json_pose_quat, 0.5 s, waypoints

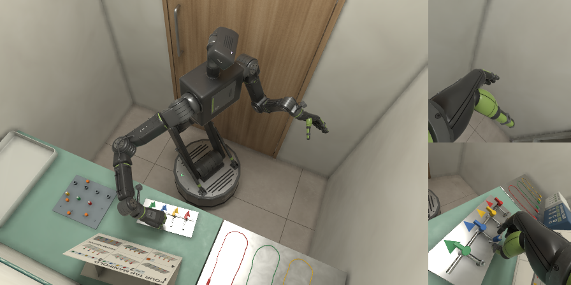R 293 -589 61, 0 1 -100, 78 63 0, 13, tips 15 27 124, 15 67 125, 6 43 74, -10 40 66, -22 39 59. L 522 278 183, 82 -30 -49, -29 -95 9, 96, tips 15 12 123, 21 -106 124, 4 -106 125, -13 -107 122, -28 -104 102. Base. Camera 757 -723 1542, -35 36 -86, 68 73 3
{"right": {"position": [0.293, -0.589, 0.061], "rotation": [0.002, -0.430, -0.903, -0.002], "gripper": 0.013, "thumb": [0.015, 0.027, 0.124], "index": [0.015, 0.067, 0.125], "middle": [0.006, 0.043, 0.074], "ring": [-0.010, 0.040, 0.066], "little": [-0.022, 0.039, 0.059]}, "left": {"position": [0.522, 0.278, 0.183], "rotation": [0.113, 0.858, -0.104, 0.490], "gripper": 0.096, "thumb": [0.015, 0.012, 0.123], "index": [0.021, -0.106, 0.124], "middle": [0.004, -0.106, 0.125], "ring": [-0.013, -0.107, 0.122], "little": [-0.028, -0.104, 0.102]}, "base": [0.000, 0.000, 0.000]}

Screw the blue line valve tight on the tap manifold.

{"right": {"position": [0.293, -0.590, 0.061], "rotation": [0.003, -0.431, -0.902, -0.002], "gripper": 0.007, "thumb": [0.015, 0.032, 0.124], "index": [0.015, 0.064, 0.125], "middle": [0.006, 0.044, 0.074], "ring": [-0.010, 0.041, 0.066], "little": [-0.021, 0.039, 0.059]}}
